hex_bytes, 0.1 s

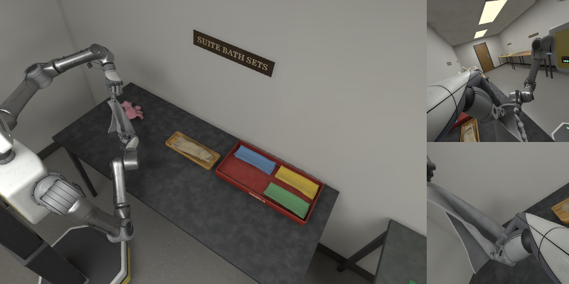R -456 1233 1059, -78 18 60, 60 0 80, 0, tips 17 40 136, 18 57 136, 7 48 68, -11 47 60. L -465 1010 1108, -2 88 -47, -66 34 67, 0, tips 17 -41 135, 18 -57 136, 7 -48 68, -11 -46 60. Base. Camera 1433, 4 77 64, 100 -6 0

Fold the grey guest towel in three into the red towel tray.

800800800800800800FFF800800800800800800800800800800800800800800800800800800FFF800800800800800800800800800800800800800800800
